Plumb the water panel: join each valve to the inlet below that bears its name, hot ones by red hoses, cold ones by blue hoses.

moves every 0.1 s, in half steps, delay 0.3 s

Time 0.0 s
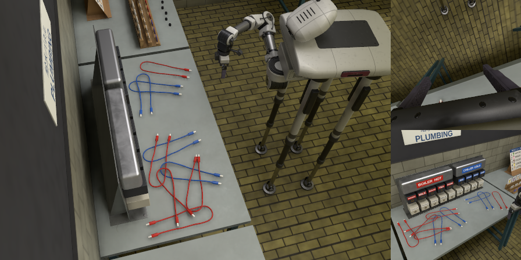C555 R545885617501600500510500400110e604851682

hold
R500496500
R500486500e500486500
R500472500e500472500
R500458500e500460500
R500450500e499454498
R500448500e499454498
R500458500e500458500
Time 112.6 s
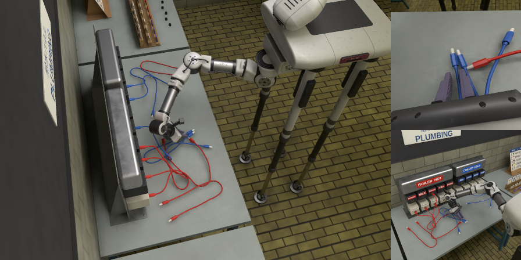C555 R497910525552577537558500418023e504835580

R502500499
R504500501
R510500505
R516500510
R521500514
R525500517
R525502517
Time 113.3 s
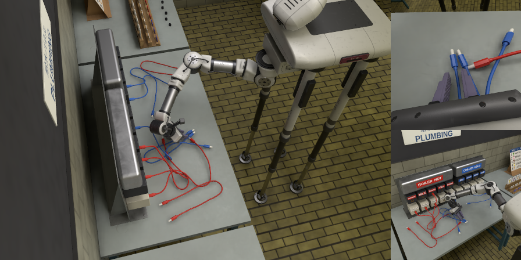C555 R499910526552577537558500418023e504835581

R520502515
R511502509
R505502503
hold
hold
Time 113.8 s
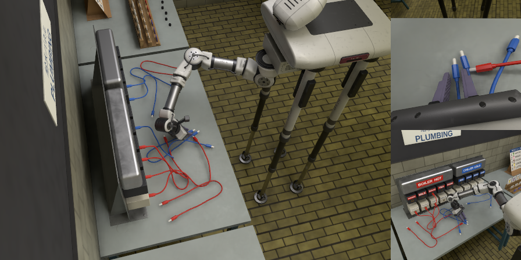C555 R504910529552577537558500418023e505833586

hold
hold
hold
R503502501
R505504503e501496504
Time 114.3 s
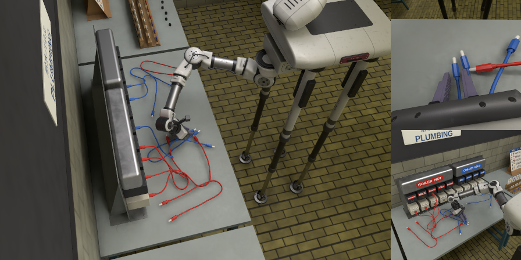C555 R504910529552577537558500418023e505834586

R510504505e502492506
R513506506
R513508506
R511508507
R497502499
hold
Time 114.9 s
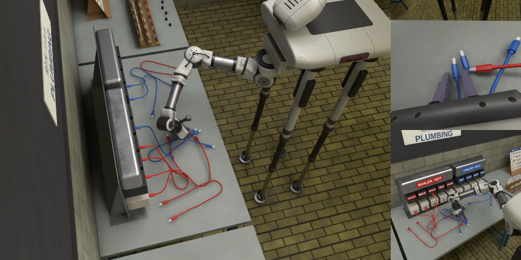C555 R505910530552577536557500418023e505832587

R496502499500500500500
hold
hold
hold
hold
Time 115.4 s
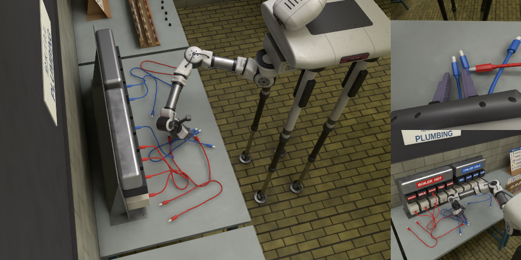C555 R505910530552577537557500418023e505833587

R498504501
R501504502
R509504508
R517504513
R517504513
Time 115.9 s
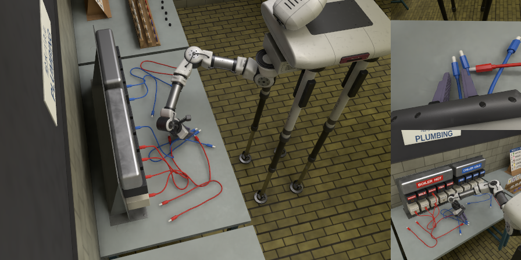C555 R505910530552577537557500418023e505833587

hold
R506504504
hold
hold
hold
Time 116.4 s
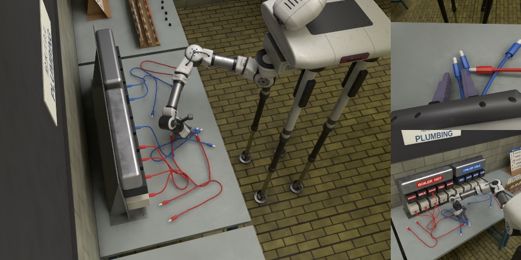C555 R507910531552577537558500418023e505832589

hold
hold
hold
hold
hold
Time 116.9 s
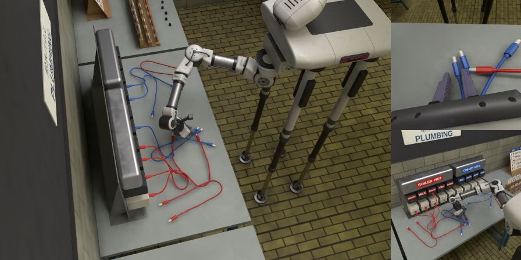C555 R507910532552577537558500418023e506832589

R503502501
R499500504500500500495
R484500522
R471500539
R475500533
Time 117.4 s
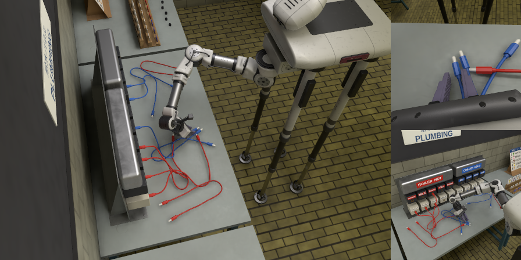C555 R507910532552577537558500418023e506832590

hold
hold
hold
hold
hold
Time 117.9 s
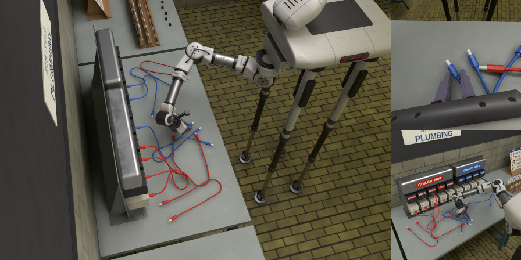C555 R503910537552577537557500418018e506832593

hold
R506500506500500500508
R513500513
R510500511
hold
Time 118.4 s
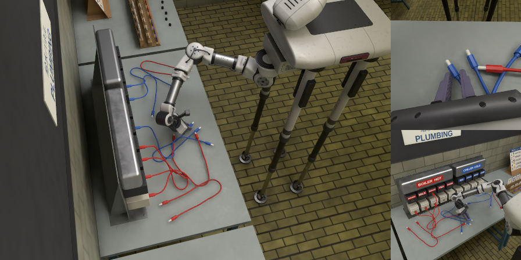C555 R504910538552577537558500418018e506832593

hold
hold
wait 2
R503500501500488500500
R505500503500476500500
R507500502500470500500
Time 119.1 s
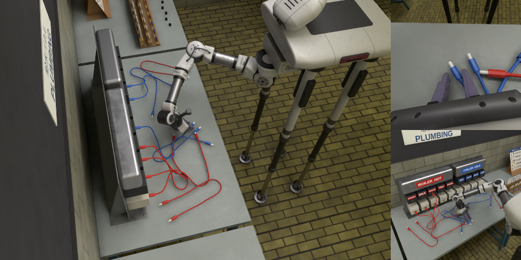C555 R505910539552577537557500418026e507831595

R505500503500470500500
R503500501502480499500
hold
R500500500
hold
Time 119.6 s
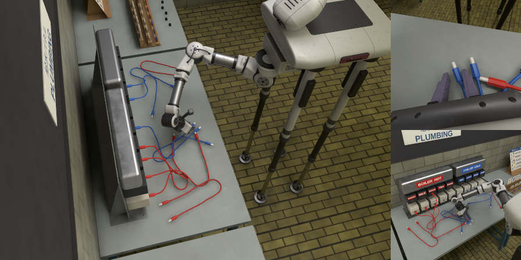C555 R506910540543577547574500433026e506830592

R500500500498500501474
hold
hold
hold
hold
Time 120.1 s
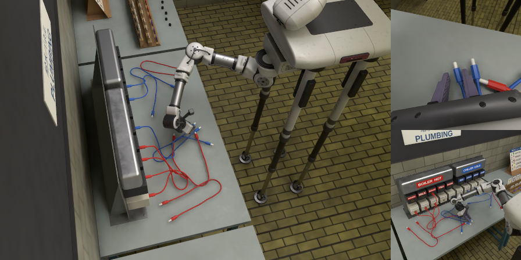C555 R506910540543577547574500433026e506830592

hold
R501496502500502500500
R501478504500506500500
R505458509499514498500e509474522
R508452516499528498500e516464537
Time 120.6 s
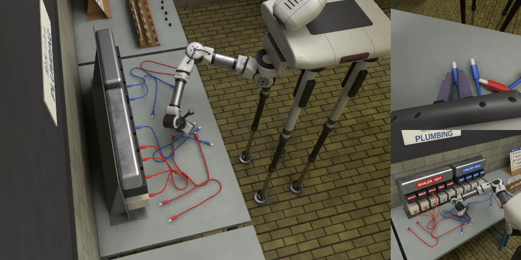C555 R506910540543577547574500432012e506830592

R511454526500542500500e522470554
R515454539500554500500e534470577
R520450554499562498500e549464598
R522450566499566498500
R523452575500566500500
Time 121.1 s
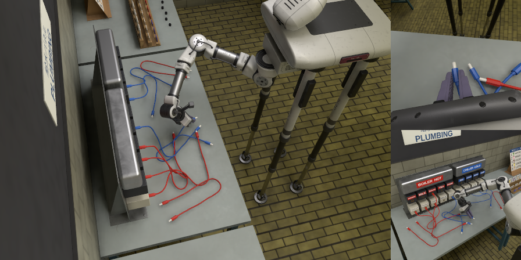C555 R509899545554577533552500415012e511823604

R519456578500566500500
R515458577499568498500
R507464571499568498500e596494595
R497468566499566498500e595502583
R486474559500566500500e587502566
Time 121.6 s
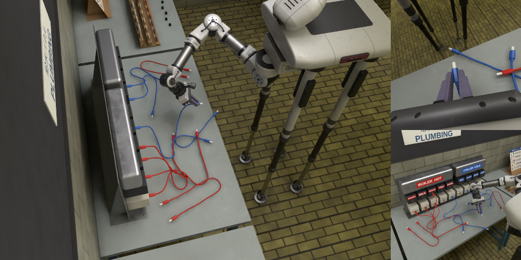C555 R514886565563577492489499401012e532813631

R475478552500566500500e580516558
R466486543500566500500e568522547
R459494537500566500500e560514535
R449500536500566500500e549496522
R440502536500566500500
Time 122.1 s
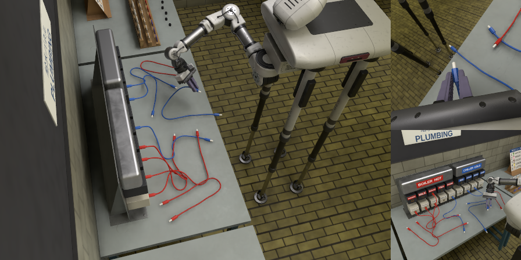C555 R509880578551577461439499420012e554816649

R428506543500566500500
R418510546499566503500
R409512549499568503500
R403512551501568502500e507498502
R397514551501566502500e495496497
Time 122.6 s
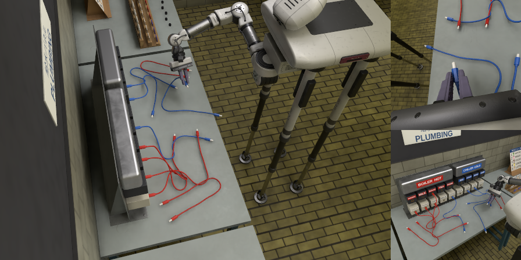C555 R492881588521576439405500468012e564817653

R393516552501566502500e487494494
R391518553501566502500
R390518551501568502500
R391518546501568502500
R394518543501568502500
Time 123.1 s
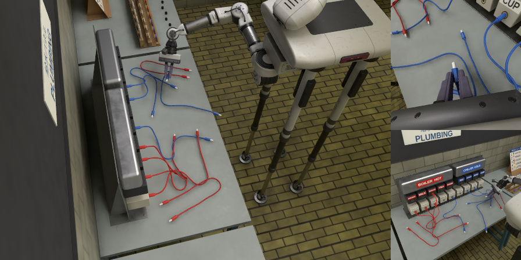C555 R463886603479576439405500533012e562817653

R399518538501566502500
R406516533501566502500
R416514526503564501500e447460454
R426514518503560501500e448460450
R436512511503552501500e448468450
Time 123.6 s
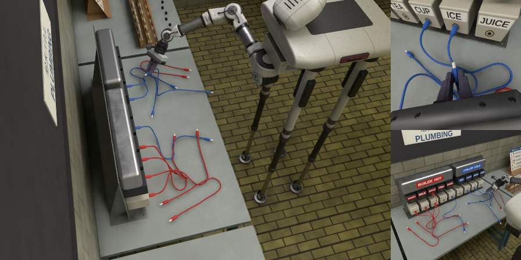C555 R439890612451576458436501577012e552813647

R446510503501542502500e450474449
R457508497501526502500e460490463
R465508495e470510480
R480506496e485510492
Re495504497
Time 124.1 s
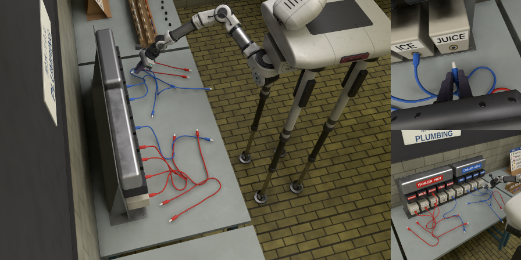C555 R423893615438576482473500596012e540807635

hold
hold
R500500500
hold
R500500500500502500500
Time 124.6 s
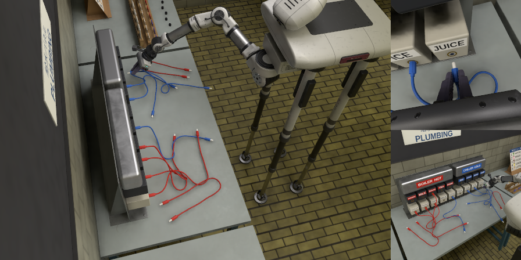C555 R421894615437576483473500596012e538808635

hold
R492500496e496506499
R481500494500502500500e489516499
R477500493500504500500e487520498
R479498494e489516497
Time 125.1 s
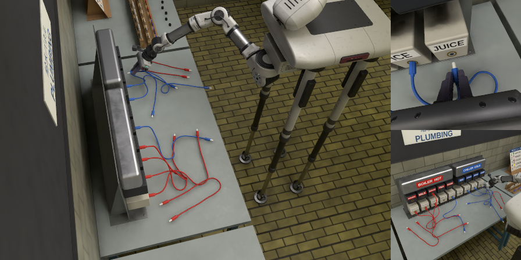C555 R420894615437576484474500597012e537808634

R484500497e492518501
R487502498501500502500e494516502
R486502496e494514500
R484500495e491516499
R484500497e491516499
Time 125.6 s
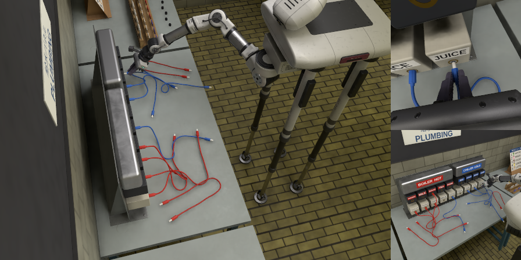C555 R416894613437576485476500597012e535813634

hold
hold
R491500499
hold
hold
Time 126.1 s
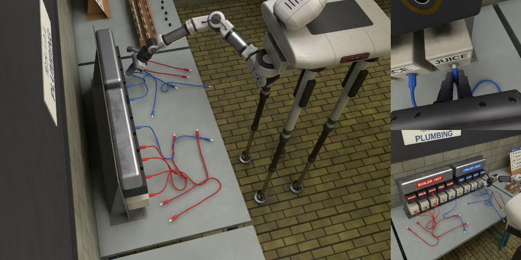C555 R414894613437576485476500597012e534816634

hold
R489500497
R484500497
R480500496
R477500495
R473500494
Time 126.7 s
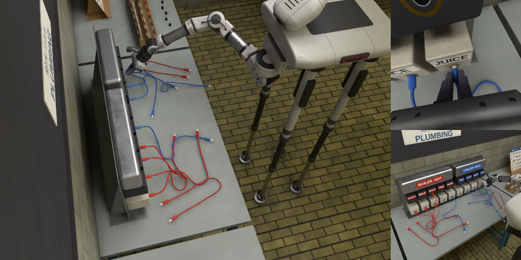C555 R414894613438577485476500597012e533816634

R470500493
R466500492
R461500492
R461500492
R461500492
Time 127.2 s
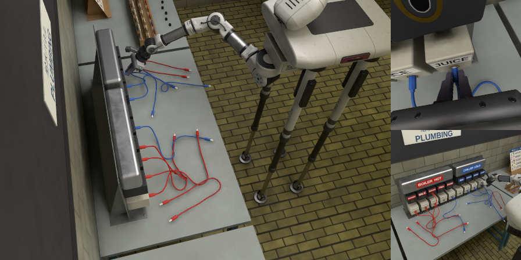C555 R413894612439578485475500597012e532817633

R456500489
R496508499500500500500
hold
hold
hold
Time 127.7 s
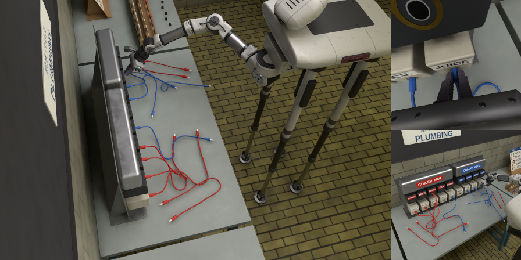C555 R412894612441579484475500597012e531818633

hold
hold
R497506499
R503506501
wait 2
R500500500500500500500
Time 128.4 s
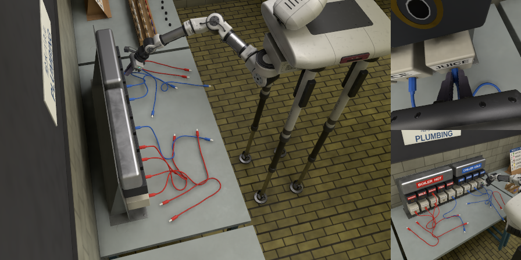C555 R412894612440578484475500597012e532818633

hold
hold
hold
R500500500500500500518
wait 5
R503498501
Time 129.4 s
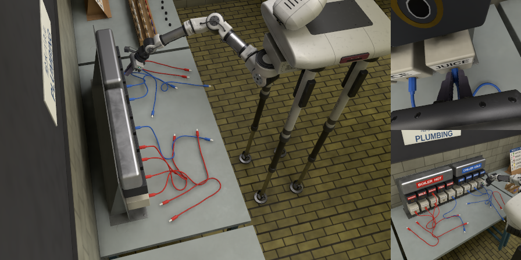C555 R412894612440578484475500597021e532818633

R518488504
R536474507501498497500
R551466506501484497500
R556468503501468497500
R559474501501454496500
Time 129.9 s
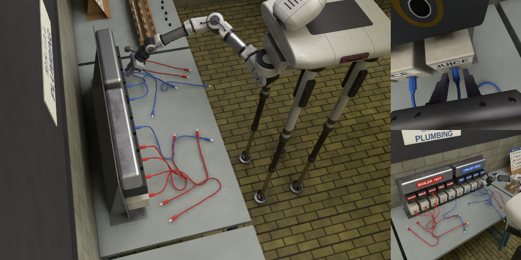C555 R414893613440578484475500597030e535814635

R563478498501442496500
R573480497501436496500
R583484496503432495500
R590486493503430495500
R597488493503430495500
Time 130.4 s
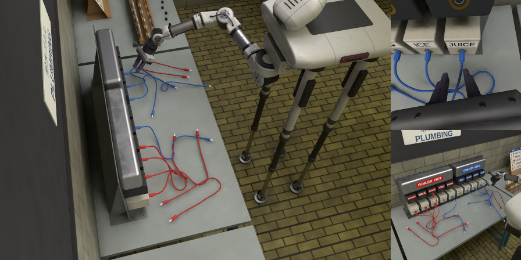C555 R430885613451580466442500582030e548821647

R603492493503430497500
R607494492503430497500
R611498491503430497500
R611498493503430497500
R613502492504430499500e529496511
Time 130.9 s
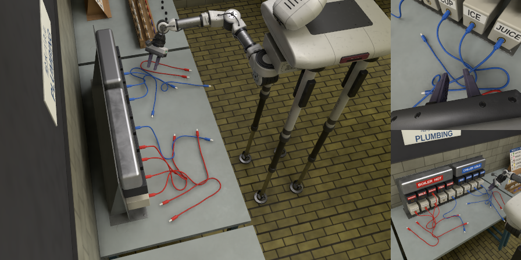C555 R454882612480582447406499534030e556827653

R613504490504430499500
R611506493506430498500
R606506495504428499500
R601508494504428501500
R596510496504430501500
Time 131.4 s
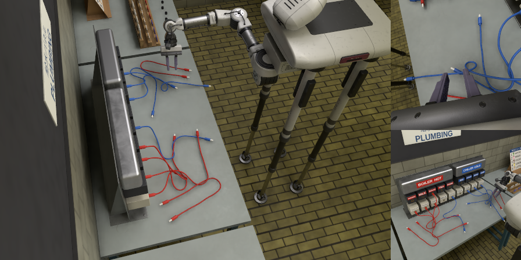C555 R485882610516585450405499468030e565827656

R589512496504430501500e518494504
R582514498503430501500e516494503
R571516500503430501500e508486499
R561516501503432501500e504468494
R549522501503434503500e498474494
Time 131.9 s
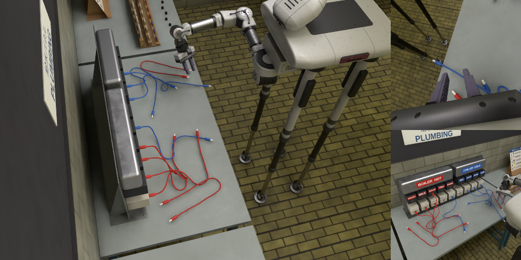C555 R509885609540587471442500419030e571826658

R538532500501436504500e495496497
R527542499501444502500
R520550502501456502500
R511546501500472500500
R504540501500484500500
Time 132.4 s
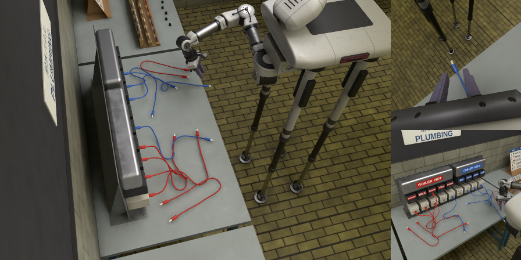C555 R521891610546589496491500400030e571823657

R500526500
hold
hold
hold
R508520504500492494496
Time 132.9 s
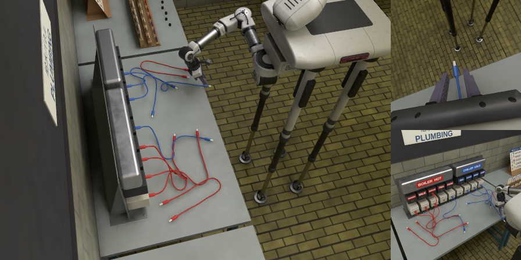C555 R523900610546589505510500400030e569828657

R513542508500486487500
R513552508502486487500
R508550506503490491500
R505540503503494495500
R503530501
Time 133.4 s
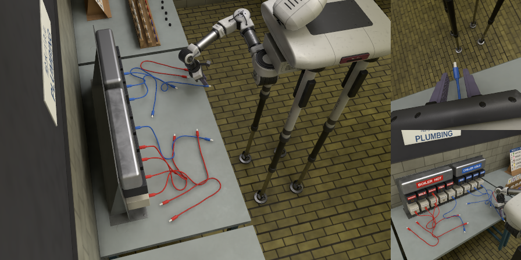C555 R525907611551586508517500401026e566831657

hold
R498504501
hold
R500500500
R500500500500500500474
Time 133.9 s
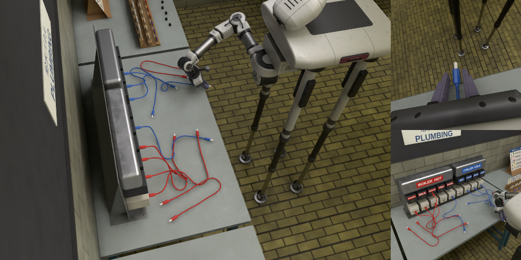C555 R525913612553584511519500402026e564835657

hold
hold
hold
hold
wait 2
Re503518501
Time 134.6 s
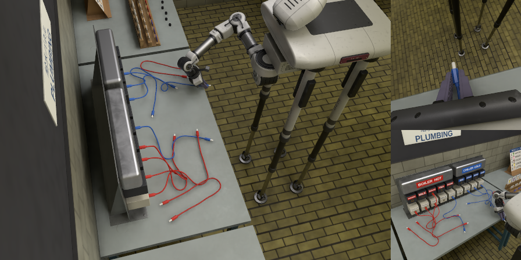C555 R525913611553584511519500402013e563835657

Re508538504
Re513548506
R500492500
R497468499e500466500
R493442498497504499500e494416494
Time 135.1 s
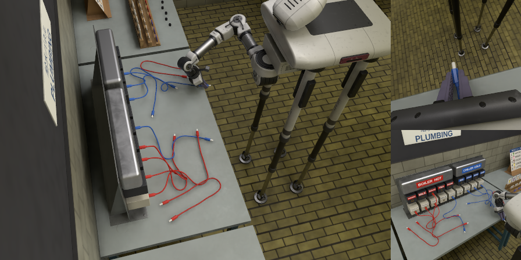C555 R525913612553584511519500402012e565841657

R489424497497516499500e494398487
R481422494499530498500e500420487
R474428492499542498500
R470440491499552496500
R461446492499560496500
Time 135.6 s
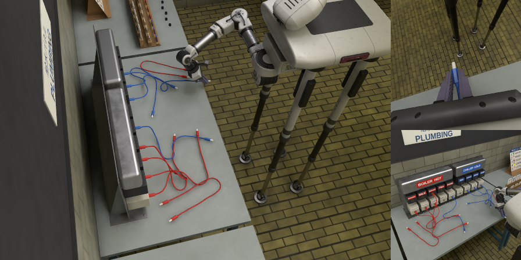C555 R522897611554584502505500400012e565824656

R452448488499564498500
R443452487499566498500e498480494
R439456487499566496500e496484495
R430460485497566497500e494490496
R425462483497566499500e493504498
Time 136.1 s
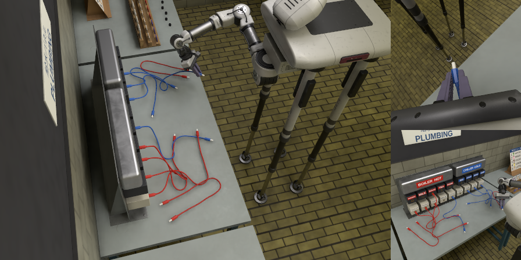C555 R512884608551583476457500410012e565819654

R421462484497568499500e493502498
R417464485496568499500e492496496
R413464486496566501500
R411468485498566501500
R410470483498566501500
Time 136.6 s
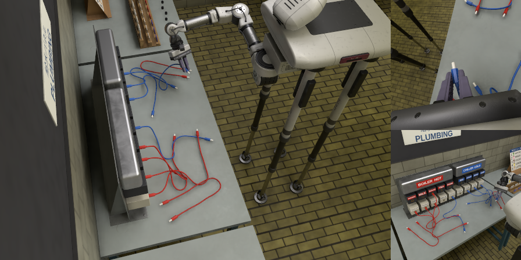C555 R492874604530580449414500449012e563818653

R410472483496566501500e495478491
R409474486496568501500e496472489
R410476488497568503500e497478491
R411480487497566503500e496490495
R416482488497566503500e494490494
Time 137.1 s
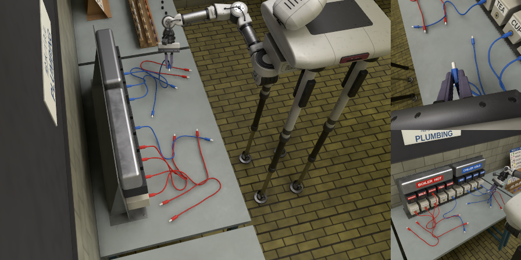C555 R469866600496579439400500506012e560813651

R420486488497566503500e492494494
R425488489497566505500e492496494
R427490488497566505500e487494492
R433494488499566504500e482484485
R440496490499564504500e476476478
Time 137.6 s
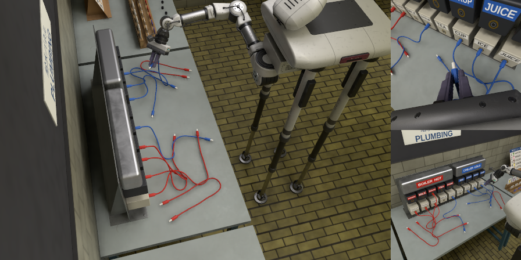C555 R448862597461577449421500561012e558811649

R449500492499558504500e473476475
R453502492499550504500e468482475
R457506491501538502500e465498478
R461508492501524502500e464520487
R473510494e473528494
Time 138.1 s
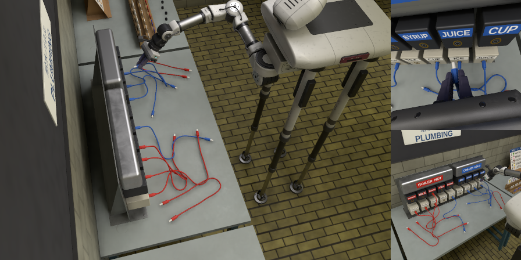C555 R431861594438575478466500594012e552807644

R487506498500504500500e487516498
Re496506499
hold
R500500500
hold
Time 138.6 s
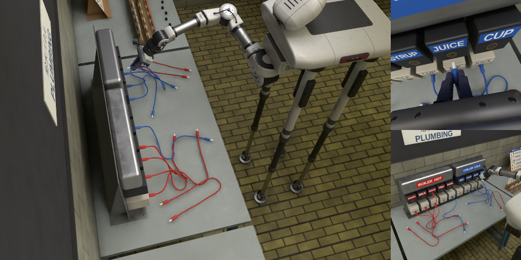C555 R426863593436575483474500597012e546811642

hold
R499504498
R496508495500502500500
R487506494
R481502494
R479500494
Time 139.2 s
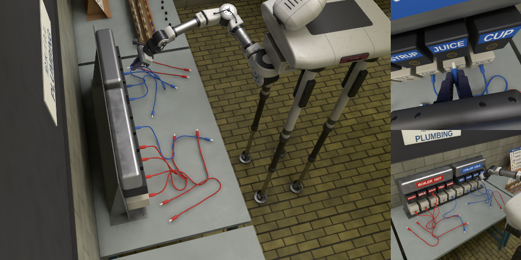C555 R426863593436575483474499597012e545811642

R482500496
R484502497
R489502497
R486502496
R484500495
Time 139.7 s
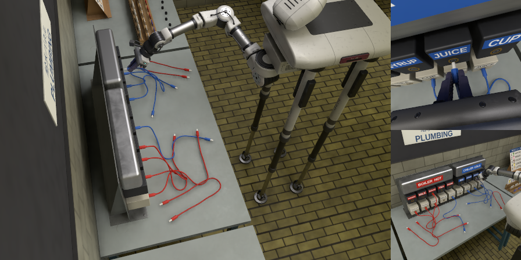C555 R422864592436575483475500597012e541813639

R486500496
hold
R489500497
hold
hold
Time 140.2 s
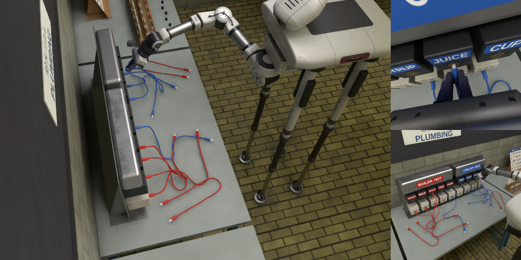C555 R420864591436575483475500597012e539813638

hold
R491500497
R484500495
R479500494
R477500493
R472500492
